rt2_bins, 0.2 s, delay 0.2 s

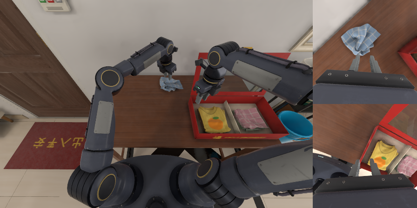R 381 -210 217, 0 0 -100, 49 -87 0, 30. L 632 -74 137, 16 -16 -97, -71 -70 0, 30. Base. Head 0 54. Camera 46 -1 649, 58 0 -81, 0 -100 0

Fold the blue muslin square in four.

0 128 128 128 128 128 128 185 132 124 125 127 127 128 185 128 128 128 128 128
